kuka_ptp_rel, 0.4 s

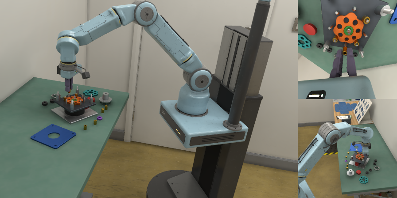R joints 7 41 11 78 -29 72 23, 656 -6 102, 0 0 -100, 61 79 0, 11. Torso joints 474. Base. Camera 825 1254 692, -35 -83 -44, -93 34 11

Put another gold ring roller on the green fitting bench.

PTP_REL {A1 -2.14, A2 -2.01, A3 0.04, A4 1.65, A5 0.22, A6 0.41, A7 2.06}
GRIP(8.0)
